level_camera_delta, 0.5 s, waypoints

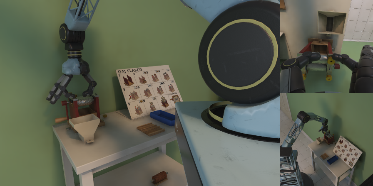R -287 187 811, -1 100 0, -82 0 -57, 32, tips 0 -29 158, 30 116 165, 0 26 160, -30 120 161. Base. Camera 1155, -1 22 98, 100 4 0

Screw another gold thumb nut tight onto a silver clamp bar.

R475501526500500500498t500500500i500509492m500500500r500504496 B500500500
